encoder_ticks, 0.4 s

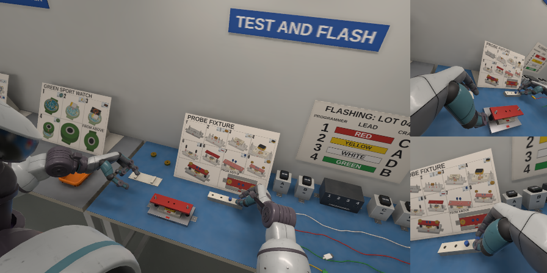R joints 40 44 -18 104 63 -49 38, 731 -228 48, 5 69 -72, 100 -8 0, 0, tips 22 44 153, 24 74 155, 9 54 85. L joints 13 56 -7 137 45 -40 73, 534 169 131, 14 -78 -61, -99 -17 0, 35, tips 22 -20 153, 21 -96 155, 9 -54 93. Torso joints 459. Camera 50 -398 858, 72 37 -59, 49 -87 4
2504,2545,1842,3229,2768,1490,2481,0,22,44,153,24,74,155,9,54,85,2191,2686,1966,3608,2559,1595,2880,35,22,-20,153,21,-96,155,9,-54,93,459

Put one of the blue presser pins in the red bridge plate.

2508,2552,1843,3277,2757,1463,2516,0,22,49,152,25,68,153,9,54,84,2190,2687,1967,3608,2559,1596,2880,35,22,-20,153,21,-95,155,9,-55,92,460
